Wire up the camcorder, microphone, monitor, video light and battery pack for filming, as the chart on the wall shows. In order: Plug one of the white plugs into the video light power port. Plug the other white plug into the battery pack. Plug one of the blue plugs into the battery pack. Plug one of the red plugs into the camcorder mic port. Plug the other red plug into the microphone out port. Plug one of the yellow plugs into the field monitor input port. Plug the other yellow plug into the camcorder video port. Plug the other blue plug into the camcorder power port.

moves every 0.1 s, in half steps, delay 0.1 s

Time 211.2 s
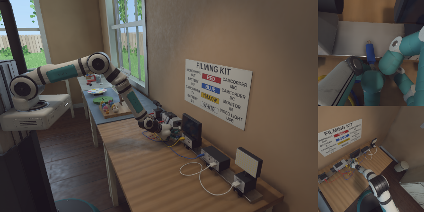C520 R521654528572557540489566426025t500518623i526492608m512516647r514482587l481494647e423532493

hold
hold
hold
hold
hold
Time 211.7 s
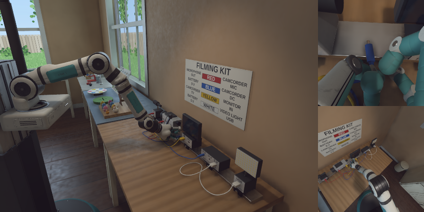C520 R521654528572557540489566426024t500517624i526492608m512516647r514481586l481494647e423532493

hold
hold
hold
hold
hold
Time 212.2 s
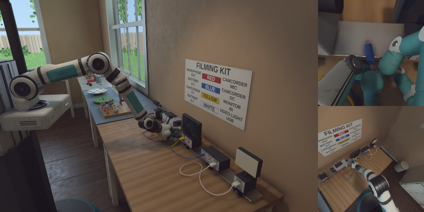C520 R521654528572557540489566426024t500517624i526492608m512516647r514481586l481494647e423532493

R499502498
R499506498
hold
hold
hold
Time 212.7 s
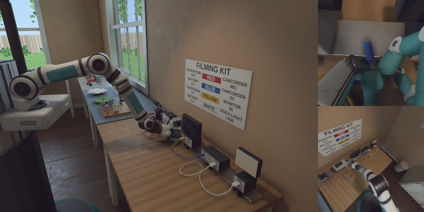C520 R521655528572557540489566426024t500517624i526492608m512516647r514481586l481494647e423533493

hold
hold
R497500497
hold
R499500498
